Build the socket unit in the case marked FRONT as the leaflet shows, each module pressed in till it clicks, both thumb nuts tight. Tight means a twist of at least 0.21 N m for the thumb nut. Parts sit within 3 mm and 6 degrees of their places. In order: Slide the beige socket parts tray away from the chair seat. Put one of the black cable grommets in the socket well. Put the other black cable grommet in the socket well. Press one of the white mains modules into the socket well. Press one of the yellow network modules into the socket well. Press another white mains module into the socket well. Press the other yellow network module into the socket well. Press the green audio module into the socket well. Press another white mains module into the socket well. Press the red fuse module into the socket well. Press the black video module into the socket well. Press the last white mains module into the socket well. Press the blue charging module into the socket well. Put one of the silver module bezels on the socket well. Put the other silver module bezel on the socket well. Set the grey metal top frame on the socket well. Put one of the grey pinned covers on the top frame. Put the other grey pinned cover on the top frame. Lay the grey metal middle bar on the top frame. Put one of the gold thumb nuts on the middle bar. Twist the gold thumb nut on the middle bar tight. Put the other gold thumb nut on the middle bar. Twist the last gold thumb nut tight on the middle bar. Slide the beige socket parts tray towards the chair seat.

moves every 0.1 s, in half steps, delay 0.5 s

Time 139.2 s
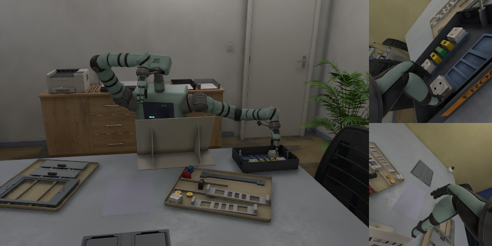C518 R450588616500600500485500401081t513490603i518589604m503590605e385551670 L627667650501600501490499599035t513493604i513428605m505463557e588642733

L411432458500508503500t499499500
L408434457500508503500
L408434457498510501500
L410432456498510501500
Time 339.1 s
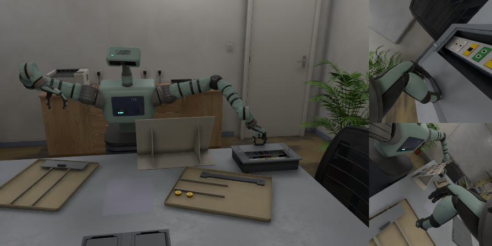C518 R344597617500600500599500512057t513505605i518574605m503574605e291575673 L607662655500600500401500486025t512486605i512436605m505462552e548585710

hold
hold
Rt500498500i500502500m500496499
Rt500494500i498507500m501481492
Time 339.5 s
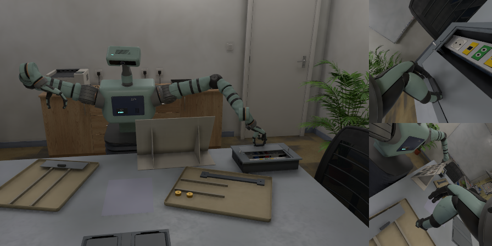C518 R344597617500600500599500512057t513505605i518574605m503574605e291575673 L606663655500600500401500486025t512486605i512436605m505462552e547583708

Rt500489499i496512499m501469477
Rt500487499i496512499m502468465
Ri497508498m502480466
Rt500494499m502492478
hold
Rm500499496
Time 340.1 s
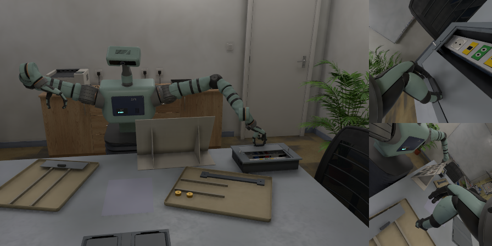C518 R344597617500600500599500512057t513503605i517576606m503569604e291575673 L607663655500600500401500486025t512486605i512436605m505462552e547583708

hold
Rm500500499
hold
hold
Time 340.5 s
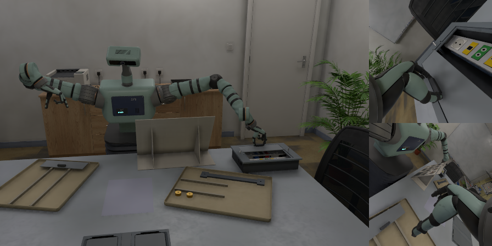C518 R344597617500600500599500512060t513490603i513588604m505537566e291575673 L607663655500600500401500486025t512486605i512436605m505462552e547583708

R497526503500504500500t500502501i499494502 Lt502481496i503518496
R494556502500506500500t500507501i500489502 Lt501493499i501507499
R491580502500508500500t500511501i500488501 Lt500501500i500499500
R491596502500512500500t500512501i500489500 Lt500501500i499499500
R490602503499512498500i500496500 Lt500502500i500499500
R490602503499512498500t500507499i500497500 Lt500502500i500498500
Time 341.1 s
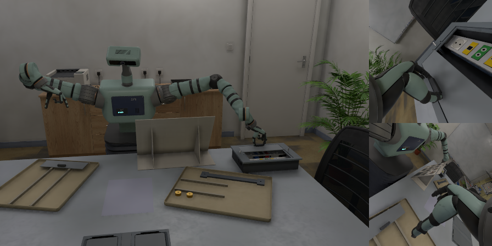C518 R344597617500600500599500512061t513489603i513589604m505536562e291575673 L607663655500600500401500486025t512486605i512436605m505462552e547583708

R490602503500512500500t500503498 Lt500506500i500495500m500500501
R490604503498512501500t500499500i500492500 L498490504i500494500m500501505
R491604502498514501500t500499500i500499500 L497468503t500504500i500496500
R493598504500514500500t500501500 L490444503500504500500t500501500i500499500m500500505
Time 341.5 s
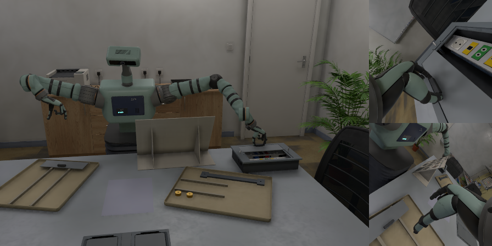C518 R343614617500600501600500505045t513498605i513576605m505537562e288578677 L606663655500600500401500486027t512488605i512434605m505462552e547583708

R493582504499510498500 L468430509500518500500m500500505
R493564504497508500500 L446424517500534500500t500499500m500500505
R494534502 L429422524500546500500
R497508503 L417422526500554500500
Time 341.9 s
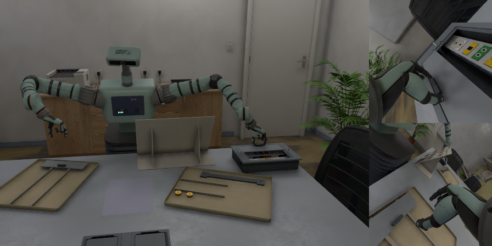C518 R341638617500600500600500496037t513505605i513572605m505537562e287580680 L606662655500600500401500486034t512492605i512429605m505463554e548584709

L413424527500558500500
L411428526500558500500
R500498500 L413428524501558502500
L411428526503558500500
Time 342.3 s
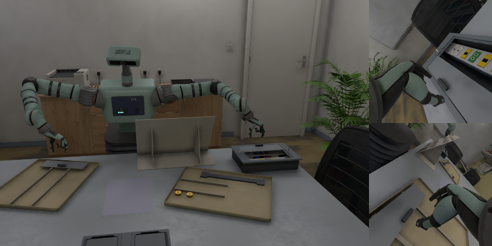C518 R339657617500600500599500488036t513506605i513572605m505537562e287582677 L600649656499600499400499500035t512493605i512428605m505463560e549597727

L410428524501558502500
L410428524501558502500
L410426524501558502500
L410428524503558503500
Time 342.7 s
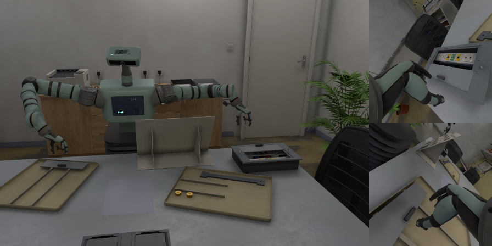C518 R339658617500600500599500487036t513506605i513572605m505537562e287582676 L582633662500600499408501540034t512493605i512428605m505463562e545606744

L410428524503558503500
L414430523500558503500
L426440521500550503500e505482490
L443454517503538503500e507480486
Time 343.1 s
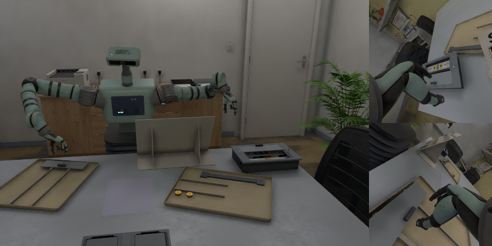C518 R339658617500600500599500487036t513506605i513572605m505537562e288582676 L563618667501600499434501575034t512493605i512428605m505463562e542608751

L467472510503522503500
hold
hold
hold
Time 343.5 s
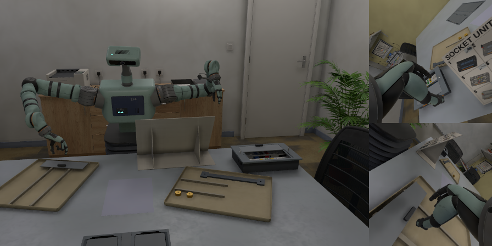C518 R339658617500600500599500487036t513506605i513572605m505537562e288582676 L544602672501600499471501596034t512493605i512428605m505463562e541604752

hold
hold
R500498500 L500498500
hold
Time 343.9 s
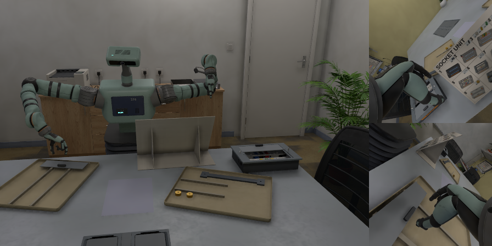C518 R339658617500600500599500487036t513506605i513572605m505537562e288582676 L536596674500600500488500599034t512493605i512428605m505463562e542602751

hold
L500498503
hold
R500502503
R499528508
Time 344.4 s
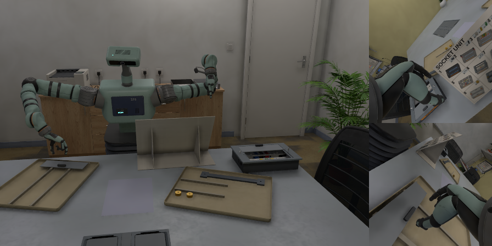C518 R339658617500600500599500487036t513506605i513572605m505537562e288582676 L536597674499600500488500599034t512493605i512428605m505463562e542602751

R498554513500502500500
R496558511
R497550508
R500540506
R501530504
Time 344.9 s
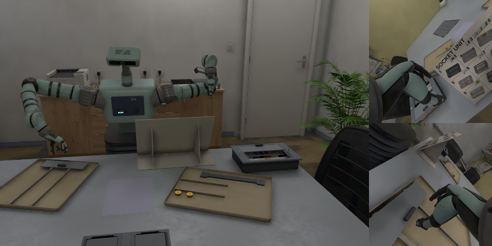C518 R339660617500600500599500487036t513506605i513572605m505537562e288582676 L536597674499600500488500599034t512493605i512428605m505463562e542602751

R500516503
hold
hold
R498498501
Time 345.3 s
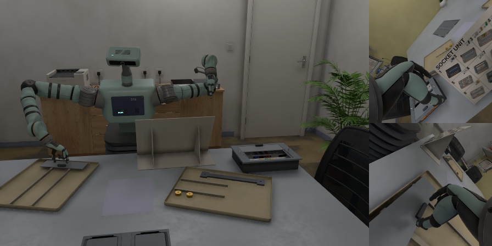C518 R339672619500600500599500486036t513506605i513572605m505537562e288585672 L536597674499600500488500599034t512493605i512428605m505463562e542602751

hold
Rt500502500i500497500
R501498502t500504500i500495500
Rt500504500i500495500
Rt500504500i500495500
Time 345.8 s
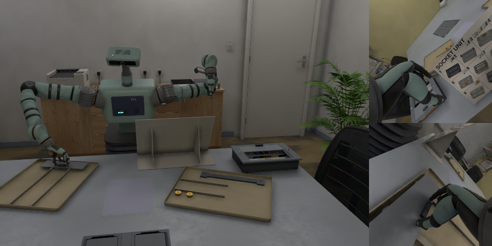C518 R339676619500600500599500486036t513506605i513572605m505537562e289586669 L536597674499600500488500599034t512493605i512428605m505463562e542602751

R500498500t500504500i500495500
Rt500504500i500495500
Rt500504500i500501500
Rt500508499i501491499
Rt502527493i503473492m500500498
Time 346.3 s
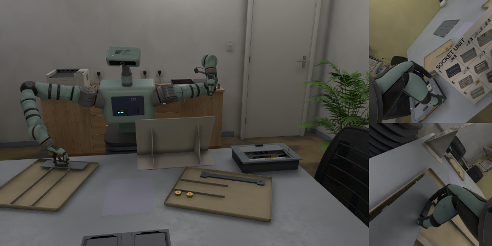C518 R339676619500600500599500486031t513509605i513568605m505537562e289586669 L536597674499600500488500599034t512493605i512428605m505463562e542602751

Rt504542483i506458481m500500497
R500498503t505546479i507455476
Rt505547478i508454475m500500497
Rt505546477i508454474m500500497
R500494503
R498490501m500500497
R500486500
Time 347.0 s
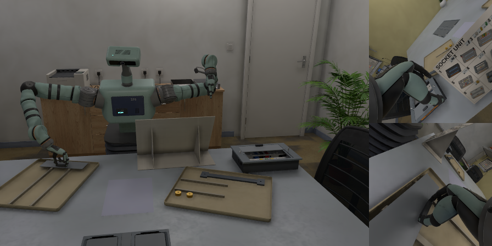C518 R339676619500600500599500486024t513514604i513564605m505537560e289586669 L536597674499600500488500599034t512493605i512428605m505463562e542602751

R501484502t505543479i508451474m500500498
R501480502m500500498
R498476501
R498472501
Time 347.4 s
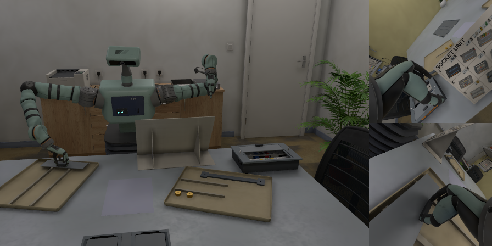C518 R339676619500600500599500486022t513517604i512566605m505537557e289586669 L536597674499600500488500599034t512493605i512428605m505463562e542602751

R500472503i508450473m500501499
R501482502
hold
hold
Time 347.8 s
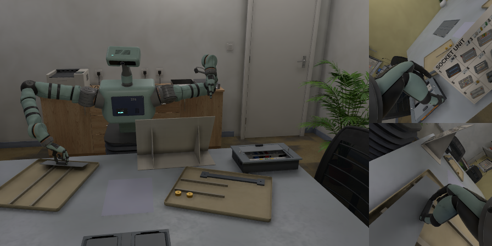C518 R339673619500600500599500486022t513517604i513567605m505537554e288585671 L536597674499600500488500599034t512493605i512428605m505463562e542602751

R500496503
R500490503
R500468503
R500440500
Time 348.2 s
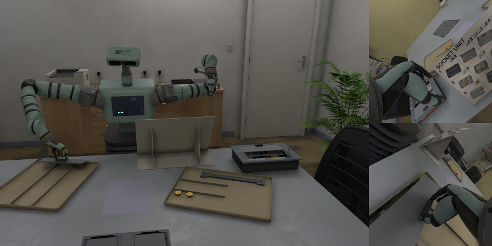C518 R339669619500600500599500486022t512517604i513567605m505538553e288584673 L536597674499600500488500599034t512493605i512428605m505463562e542602751

R499414498500502500500
R498398491500506500500
R496394477502522499500
R496398464502538499500
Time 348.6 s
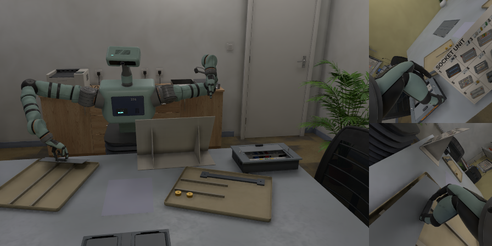C518 R339667619500600500599500486022t512517604i513567605m505538553e288584673 L536597674499600500488500599034t512493605i512428605m505463562e542602751

R495400460500542500500
R493400458500542500500
R492398457500544500500
R494398456500544500500
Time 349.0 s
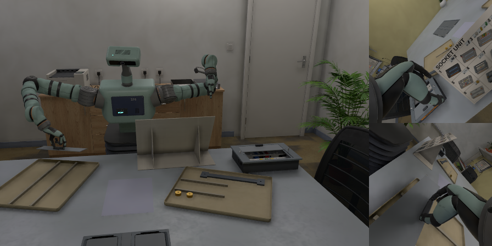C518 R339648617500600499598500482022t512517604i513567605m505538553e287581681 L536597674499600500488500599034t512493605i512428605m505463562e542602751

R494400456500542500500
R495404457499540498500
R494416465499536498500
R496434474500528500500
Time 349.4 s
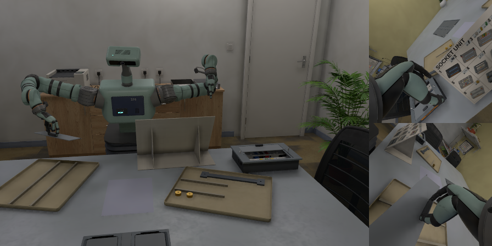C518 R337627608500600500588500452022t512517604i513567605m505538553e287579684 L536597674499600500488500599034t512493605i512428605m505463562e542602751

R500462487498516501500
R500486497
hold
hold
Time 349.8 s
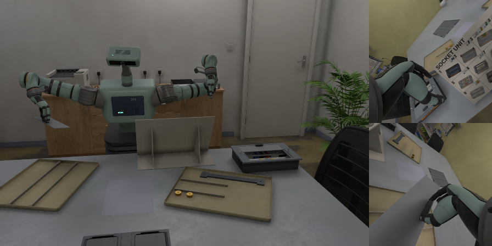C518 R336606598500600500568500427022t512517604i513567605m505538553e288578679 L536597674499600500488500599034t512493605i512428605m505463562e542602751

hold
hold
R500496503 B500503504
B500512514
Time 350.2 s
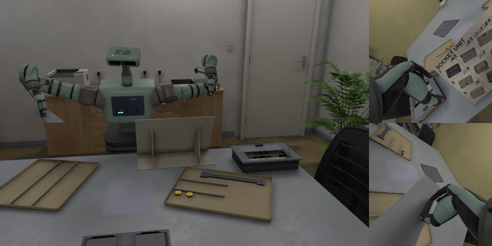C518 R335599595500600500560500420022t512517604i513567605m505538553e289577675 L536597674499600500488500599034t512493605i512428605m505463562e542602751

B499524527
B497535541
L516504507498500501500 B496545553
B496554562
B495559568
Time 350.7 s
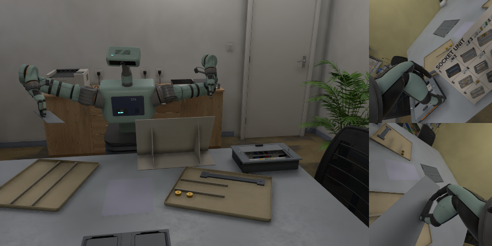C518 R336600595500600500561500421022t512517604i513567605m505538553e290577675 L536596674500600500488500599034t512493605i512428605m505463562e542602751

B494561571
B494561571
B495558568
B496552562
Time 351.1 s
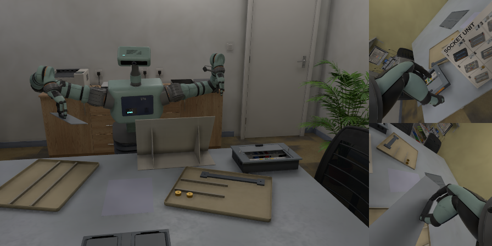C518 R366600589500600500570500428022t512517604i513567605m505538553e311577663 L556596692500600500476500597034t512493605i512428605m505463562e552602770

B497544552
B497534539
B498522525
B500510512
